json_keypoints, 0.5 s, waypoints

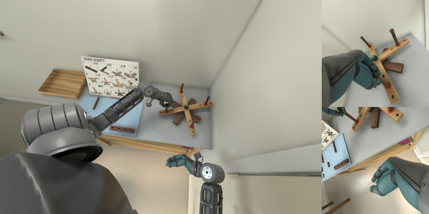R 252 79 172, -87 36 -33, 46 37 -80, 10, tips 15 34 125, 21 59 125, 4 59 125, -12 60 122. L 419 386 150, 4 -3 -100, -94 35 -5, 6, tips 15 -35 124, 24 -54 125, 6 -58 125, -10 -43 56. Base. Head 61 62. Camera 192 56 879, 23 41 -88, 87 -49 0
{"right": {"points": [356.4, 35.7, 212.1, 244.9, 73.2, 184.1, 258.8, 84.4, 159.9], "thumb": [15.1, 34.4, 124.6], "index": [20.8, 59.4, 125.3], "middle": [4.0, 59.4, 125.2], "ring": [-12.5, 60.3, 121.9]}, "left": {"points": [413.6, 389.5, 269.6, 406.8, 390.6, 149.1, 430.7, 381.7, 150.4], "thumb": [15.2, -35.4, 123.8], "index": [24.3, -54.0, 125.0], "middle": [6.0, -58.0, 124.8], "ring": [-10.0, -43.0, 55.7]}, "base": [0.0, 0.0, 0.000], "head": [1.057, 1.081]}

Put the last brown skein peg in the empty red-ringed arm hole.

{"right": {"points": [356.5, 36.3, 212.8, 245.0, 73.6, 184.2, 259.0, 84.6, 160.0], "thumb": [15.1, 34.1, 123.9], "index": [20.8, 59.6, 125.4], "middle": [4.0, 59.0, 124.8], "ring": [-12.5, 61.2, 121.8]}, "left": {"points": [413.9, 389.4, 265.0, 409.5, 389.7, 144.6, 428.2, 382.7, 145.6], "thumb": [17.2, -51.4, 117.8], "index": [22.3, -48.6, 122.6], "middle": [6.0, -49.0, 120.8], "ring": [-10.0, -42.6, 56.0]}, "base": [-0.1, -0.2, 0.000], "head": [1.045, 1.080]}
